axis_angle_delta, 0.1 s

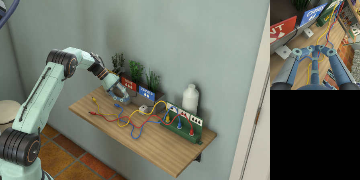R 560 277 94, 43 -65 -63, -76 -64 14, 0, tips 0 -8 147, 6 3 147, -7 4 147. Base. Camera -115 -1028 1290, 38 69 -62, 87 -49 0

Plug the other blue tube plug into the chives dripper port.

position: -0.6 0.9 -0.6; rotation: 0.58 0.46 -0.67 6.7; gripper: 2.0; thumb: 0.0 -1.4 -0.1; index: 1.2 0.7 -0.1; middle: -1.2 0.7 -0.1
base: 0.0 0.0 0.0
